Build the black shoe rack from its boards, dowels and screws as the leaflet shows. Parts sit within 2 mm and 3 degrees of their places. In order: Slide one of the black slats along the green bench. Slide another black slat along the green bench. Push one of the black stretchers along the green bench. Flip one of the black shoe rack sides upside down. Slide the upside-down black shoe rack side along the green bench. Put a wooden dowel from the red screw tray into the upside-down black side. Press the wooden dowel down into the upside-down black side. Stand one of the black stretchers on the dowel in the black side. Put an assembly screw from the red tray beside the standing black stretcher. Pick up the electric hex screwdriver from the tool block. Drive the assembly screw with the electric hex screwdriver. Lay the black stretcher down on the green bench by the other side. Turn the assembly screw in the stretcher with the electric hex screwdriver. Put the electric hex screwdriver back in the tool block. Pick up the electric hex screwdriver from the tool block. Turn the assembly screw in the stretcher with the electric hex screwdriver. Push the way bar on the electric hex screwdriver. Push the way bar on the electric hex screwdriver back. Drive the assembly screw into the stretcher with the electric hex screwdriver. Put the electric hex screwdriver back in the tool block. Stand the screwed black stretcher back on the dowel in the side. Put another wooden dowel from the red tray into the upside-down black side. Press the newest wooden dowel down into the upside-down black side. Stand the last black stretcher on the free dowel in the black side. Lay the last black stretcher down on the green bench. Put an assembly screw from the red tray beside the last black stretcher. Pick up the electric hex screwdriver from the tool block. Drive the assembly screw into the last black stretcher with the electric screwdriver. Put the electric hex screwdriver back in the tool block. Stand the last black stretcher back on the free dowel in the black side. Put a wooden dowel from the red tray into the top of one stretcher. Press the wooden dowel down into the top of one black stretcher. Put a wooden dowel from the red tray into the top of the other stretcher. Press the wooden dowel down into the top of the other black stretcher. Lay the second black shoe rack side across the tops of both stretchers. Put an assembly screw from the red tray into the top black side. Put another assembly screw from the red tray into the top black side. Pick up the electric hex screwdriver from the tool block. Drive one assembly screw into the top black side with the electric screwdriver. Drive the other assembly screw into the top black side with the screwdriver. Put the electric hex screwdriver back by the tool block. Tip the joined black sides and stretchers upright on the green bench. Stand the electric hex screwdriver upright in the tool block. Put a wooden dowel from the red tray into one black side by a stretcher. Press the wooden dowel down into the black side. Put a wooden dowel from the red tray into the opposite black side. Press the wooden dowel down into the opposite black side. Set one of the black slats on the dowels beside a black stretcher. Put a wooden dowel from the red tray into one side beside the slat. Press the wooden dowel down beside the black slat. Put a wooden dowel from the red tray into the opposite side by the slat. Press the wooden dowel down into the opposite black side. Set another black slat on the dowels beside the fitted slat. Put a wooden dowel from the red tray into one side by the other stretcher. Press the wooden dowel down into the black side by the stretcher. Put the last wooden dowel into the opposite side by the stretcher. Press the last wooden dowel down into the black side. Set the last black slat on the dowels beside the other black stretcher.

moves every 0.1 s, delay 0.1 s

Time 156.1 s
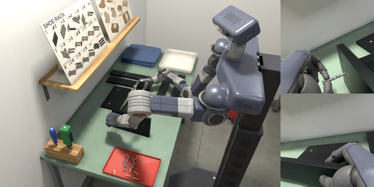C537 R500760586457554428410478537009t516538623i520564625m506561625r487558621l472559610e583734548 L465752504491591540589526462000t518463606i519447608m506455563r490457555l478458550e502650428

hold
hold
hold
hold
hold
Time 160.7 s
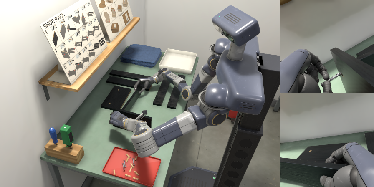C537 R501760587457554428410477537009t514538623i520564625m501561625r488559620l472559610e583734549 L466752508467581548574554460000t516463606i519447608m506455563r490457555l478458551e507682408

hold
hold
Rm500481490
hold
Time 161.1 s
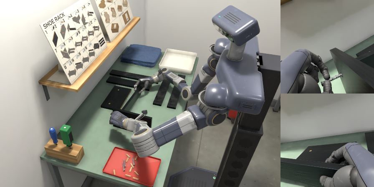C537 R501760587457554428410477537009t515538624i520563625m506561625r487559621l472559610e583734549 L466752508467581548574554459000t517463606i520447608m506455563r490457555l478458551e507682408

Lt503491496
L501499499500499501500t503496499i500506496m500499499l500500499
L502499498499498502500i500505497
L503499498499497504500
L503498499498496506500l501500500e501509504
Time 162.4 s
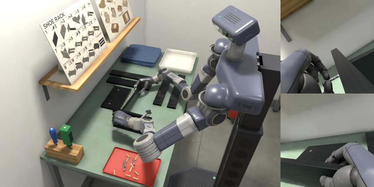C537 R501760587457554428410477537009t515538624i520563625m505561625r487559621l472559610e582734549 L467751508450577539570562466000t518464607i519447608m506455563r490457555l478458550e510692409

L503500505
L503500504
L503500504
L502500505
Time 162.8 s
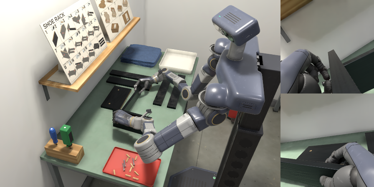C537 R501760587457554428410477537009t515538624i520563625m505561625r487559620l472559610e582734549 L468751510450577539570562466000t518464607i519447608m506455563r490457555l478458550e510694410

L502499503
L502499501
Lt502495498i501506496
Lt501493497i501507495
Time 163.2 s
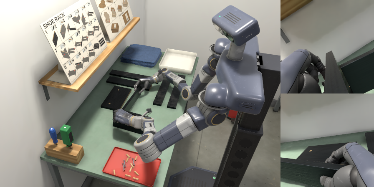C537 R501760587457554428410477537009t515538624i520563625m505561625r487559620l472559610e582734549 L468751511450577538570563466000t518464607i519447608m506455563r490457555l478458550e510694411

hold
Lt501496499i501504498
Lt501500500i501500500
Lt500502500i500498500
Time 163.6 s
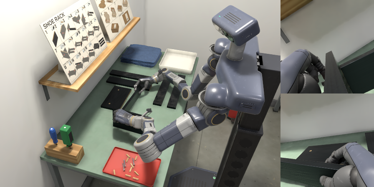C537 R501760587457554428410477537009t515538624i520563625m505561625r487559620l472559610e582734549 L468751511450577539570563466000t518463607i519447608m506455563r490457555l478458550e510694411

Lt501504500i500497500
Rt504542475 Lt500505500i499496500
Lt500507500i499490500m500501505r500501502l500501501
Lt500504500i499491500m500501506r500502506l501502505
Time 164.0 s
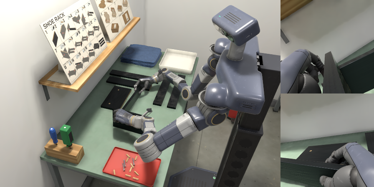C537 R501760587457554428410477537009t515538624i520563625m505561625r487559620l472559610e582734549 L469751511450577539570562466003t518468607i519444608m506455563r490457555l478458550e510694411

Lt500502500m500500506r500502504l501503505
Li499498500m500500506r500502506l501502506
Lm500500505r500501505l500500503
Ll500500503
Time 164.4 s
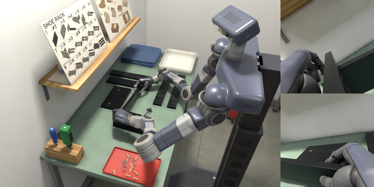C537 R501760587457554428410477537009t515538624i520563625m505561625r487559620l472559610e582734549 L469751511450577539570562466010t518471607i518436608m506456571r490460562l479461557e510694411

Lm500500502
Lr500500502l500500502
Ll500500501
L502497498
L505493495
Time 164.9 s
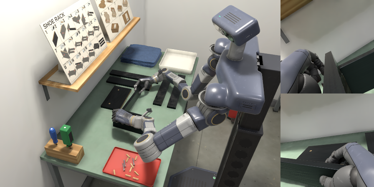C537 R501760587457554428410477537009t515538624i520563625m505561625r487559620l472559610e582734549 L469751511450577539570562466010t518471607i518436608m506456574r490460566l478461559e510694411

L506486488
L505479480
L501473470
L496470463e508469464
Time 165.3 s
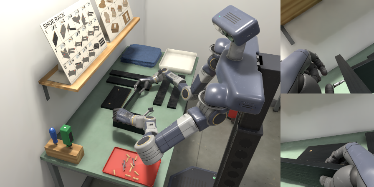C537 R501760587457554427410477537009t515538624i520563625m505561625r487559620l472559610e582734549 L471744505450577539570562466010t518471607i518436608m506456574r490460566l478461559e511691405

L493471462e510466466
L493474465
L495480473
L497486482
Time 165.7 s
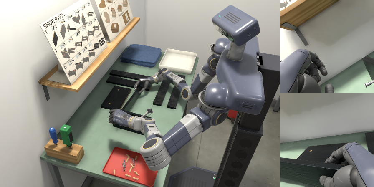C537 R501760587457554428410477537009t515538624i520563625m505561625r487559620l472559610e582733549 L467732489450577539570562466010t518471607i518436608m506456574r490460566l478461559e516677390

L498492490
hold
L500499499
hold
hold
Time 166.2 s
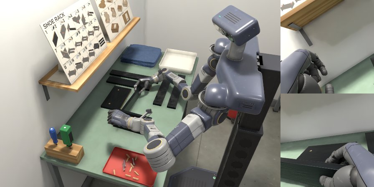C537 R501760587457554428410477537009t515538624i520563625m505561625r487559620l472559610e582733549 L467729485450577539570562466010t518471607i518436608m506456574r490460566l478461559e519673386

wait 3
L501498501
L502496504502502500500
L502492508504505501500
L503487513505507501500
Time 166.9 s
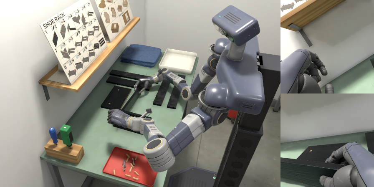C537 R501760587457554428410477537009t515538624i520563625m505561625r487559620l472559610e582733549 L467728486451577540570563466010t518471607i518436608m506456574r490460566l478461559e519673386

L504483517506509500500
L506480521507512500500e500500500
L508478522508514500500e501501499
L510476522507516500500e502502498
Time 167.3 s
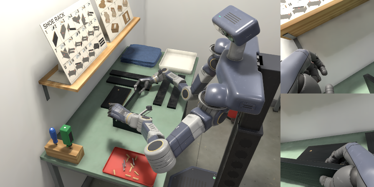C537 R501760587457554428410477537009t515538624i520563625m505561625r487559620l472559610e582734549 L468722494457573553565566462010t518471607i518436608m506456574r490460566l478461559e519673385

L512477519505517499500e503504498
L513479516502517498500e504505496
L512483511499517498500e504508498
Rm499482491r502492497 L511488506496515497500e504507497
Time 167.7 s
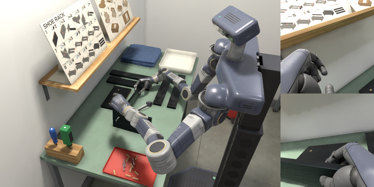C537 R501760587457554428410477537009t515538624i520563625m505561625r487559620l472559610e582734549 L474712504473569567555568452010t518471607i518436608m506456574r490460566l478461559e520674384

L508493499492513496500e504507497
Rm501483492 L503497492489510495500e504507497
Rm503487494 L497501484486505494500e504509498
L491504476483500494500e504508498
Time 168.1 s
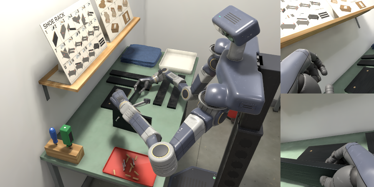C537 R501760587457554428410477537009t515538624i520563625m501560625r487559621l472559610e582734549 L477709504490578562548559434010t518471607i517436608m506456574r490460566l478461559e522675382

Rm501484492 L486506469481496494500e503505498
L481506463481491493500e502504499
L478503458482487493500e502503499
R501500500500501500500m503485493 L476501454482484494500e502503499
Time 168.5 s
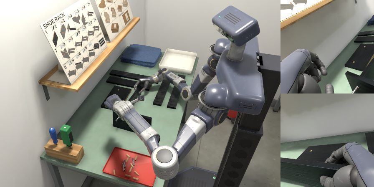C537 R501760587457554428410477537009t515538624i520563625m502561625r488559621l472559610e582734549 L471712490496592539557534425010t518471607i517436608m506456574r490460566l478461559e524678381

L477499452484481495500e501502500
L479497452486479495500e501503500
Rm501483492 L482495454488479496500e500503501
L486493458490480496500e500500500
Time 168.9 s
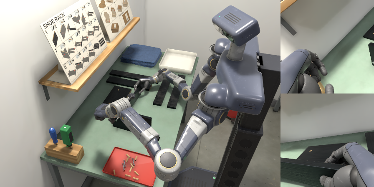C537 R501760587457554428410477537009t515538624i520563625m504561625r488559621l472559610e583734549 L460712468497599516578512439010t518471607i517436608m506456574r490460566l478461559e526680380

L490493462491482497500e500500500
L493494469493485498500e499500501
Rm502485492 L495495477495489499500e499500501
L497496484497492499500e499500501
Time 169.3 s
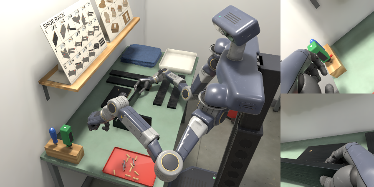C537 R501760587457554428410477537009t515538624i520563625m502561625r488559621l472559610e583734549 L455709450500600503593501463010t518471607i517436608m506456574r490460566l478461559e526681380

L500497492498496499500
L501499498499499500500
hold
hold
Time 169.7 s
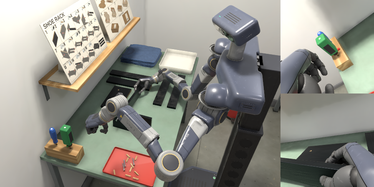C537 R501760587457554428410477537009t515538624i520563625m503561625r488559621l472559610e583734549 L453708445500600500595500470010t518471607i517436608m506456574r490460566l478461559e526680379

hold
Lt500501502i500498503m500500502
Lt500509511i498488513m499501514r500501506l501501503
Lt501524517i498474517m498485536r499495532l502504516
Lt500533515i502465512m498453547r496467552l498486542
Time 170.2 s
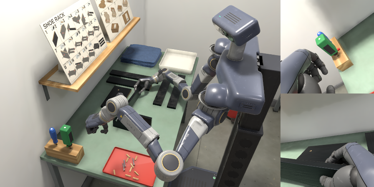C537 R501760587457554428410477537009t515538624i520563625m503561625r488559621l472559610e583734549 L453708446500600500595500470018t518476614i516428618m506458583r490461570l479462561e526680379

Lt499531506i504473503m498440535r498439547l493452545
Lt497518499i503489499m500452514r500440523l492439527
Lt497509498i503496499r498465503l495449501
Lm500492499r500486498l500479494
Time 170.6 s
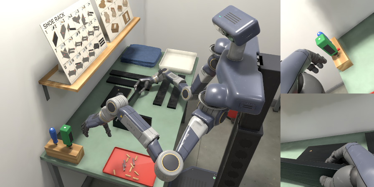C537 R501760587457554428410477537009t515538624i520563625m503561625r488559621l472559610e583734549 L453708446500600500595500470096t517510624i519397625m504398626r488401623l472412609e526680379

Ll500490495
Lt500498500i501501500m500502500r500500499l500501500
L495499502t500490501i500510501m500511500r500510500l500507503
L486499506t500483501i500513501m500512500r500511500l500506503
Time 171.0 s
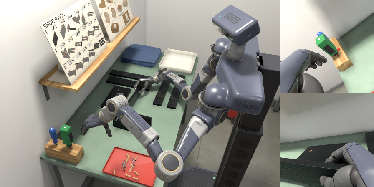C537 R501760587457554428410477537009t515538624i520563625m503561625r488559621l472559610e583734549 L453708446500600500595500470096t515511623i521396625m504395625r488395622l472399604e526680379

L475499510t500484501i500514500m500512500r500512500l500504502
L465499512t499492500i500511500m500512500r500511500l500508503
L460499514t500491500i500505500m500504500
L459499515t500497500m500501500r499500500e475490530
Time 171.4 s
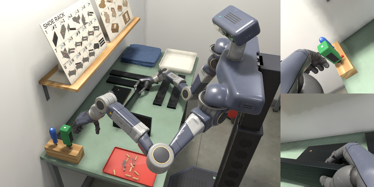C537 R501760587457554428410477537009t515538624i520563625m503561625r488559621l472559610e583734549 L440708450501600500595499469067t515494624i521413625m504412625r488411622l472408608e519679386

L458500515500499501500t500493500i500504500m500502500r500502500e476489533
L458500514t501481498i500511499m500507499e478490536
L462501513t500501500i500501500m500503500e481491536
L467501511
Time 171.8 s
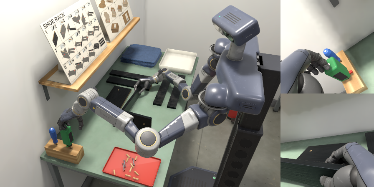C537 R501760587457554428410477537009t515538624i520563625m503561625r488559621l472559610e583734549 L422709457501600500595499470048t516481624i521420625m504416625r488414622l472412609e509674401

L474500509
L483500506
Rt505542475m502484492r500493497 L491499503
hold
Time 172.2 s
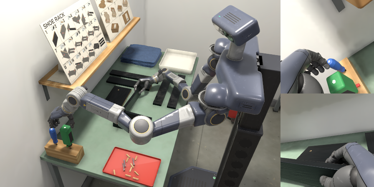C537 R501760587457554428410477537009t515538624i520563625m503561625r488559621l472559610e583734549 L411709460501600500595499470061t515491624i521415625m504415625r488414622l472412609e503672414

hold
hold
L502510500
L502522500500501500500
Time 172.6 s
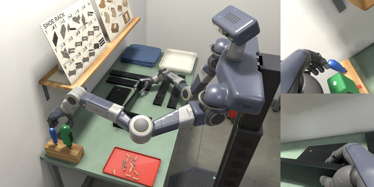C537 R501760587457554428410477537009t515538624i520563625m503561625r487559621l472559610e583734549 L411710460500600500595500470061t515491624i521415625m504415625r488414622l472412609e503671414

L502533499
L501539499500501500500
L502537500
L502531501e502512503
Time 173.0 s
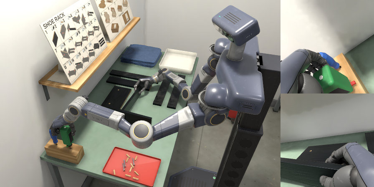C537 R501760587457554428410477537009t515538624i520563625m503561625r487559621l472559610e583734549 L411725460501600500595499469061t515491624i521415625m504415625r488414622l472412609e504679414

L502521500
L501511500
L501504500
hold
